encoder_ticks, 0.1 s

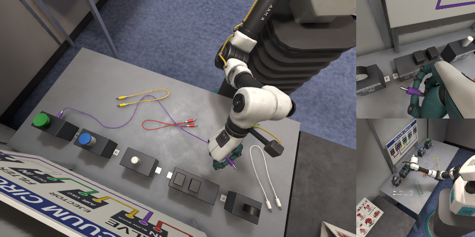R joints 22 25 104 13 -99 78, 517 -377 189, 26 40 -88, 39 -88 -29, 1, tips 17 34 106, 22 57 108, 7 45 63, -10 42 56, -22 42 51. Torso joints 449. Base. Camera 567 -541 718, -35 2 -94, 3 100 0
2297,2335,3229,2198,925,2938,1,17,34,106,22,57,108,7,45,63,-10,42,56,-22,42,51,449,0,0,2048

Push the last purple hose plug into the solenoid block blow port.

2299,2326,3209,2118,904,3098,0,19,47,99,22,43,99,7,45,63,-11,44,55,-22,42,51,449,0,0,2048
